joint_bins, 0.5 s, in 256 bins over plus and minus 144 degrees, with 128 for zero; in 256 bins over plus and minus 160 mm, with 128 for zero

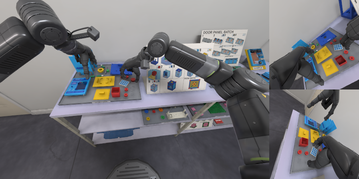R joints 98 30 -74 94 89 -66 -2, 538 -14 149, 6 2 -100, 42 91 4, 57, tips 15 13 125, 23 87 126, 6 84 125, -10 40 65, -21 39 59. L joints 104 43 -66 107 68 -97 58, 535 172 221, 0 0 -100, -100 0 0, 96, tips 15 12 123, 23 -106 124, 6 -106 125, -10 -40 66, -21 -39 60. Torso joints 187. Base. Head -4 38. Camera 158 -6 469, 68 -6 -73, -7 -100 1

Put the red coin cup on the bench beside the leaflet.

125 112 127 107 136 125 103 170 127 113 128 128 133 127 128 135 129 128 128 131 128 128 130 128 128 128 128 128 128 128 255 128 128 128 128 128 128 128 128 128 128 128 128 128 128 128 129 128 128 128 128 128
